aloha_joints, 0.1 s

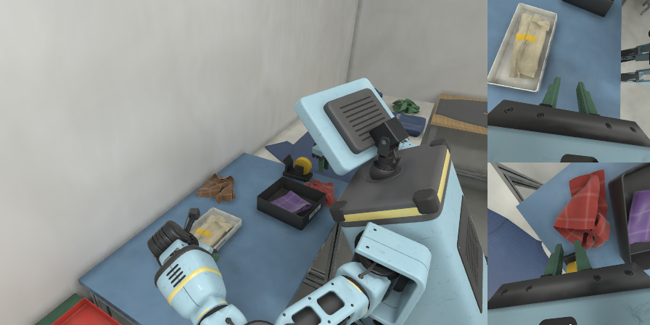R joints 122 70 -77 126 98 -107 -108, 396 -338 105, -3 -10 -99, 26 96 -10, 22. L joints 126 74 -86 97 130 -83 -66, 479 340 140, 0 -64 -77, -100 0 0, 32. Torso joints 362. Base. Camera 37 838 821, 47 -72 -50, -84 -54 -1
[2.207, 1.297, -1.507, 1.693, 2.263, -1.451, -1.157, 0.29, 2.134, 1.213, -1.345, 2.192, 1.706, -1.874, -1.885, 0.20, 0.362, 0.000, 0.000, 0.000]

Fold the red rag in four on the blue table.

[2.207, 1.298, -1.507, 1.693, 2.264, -1.451, -1.157, 0.29, 2.136, 1.159, -1.353, 2.152, 1.726, -1.917, -1.708, 0.20, 0.362, 0.000, 0.000, 0.000]
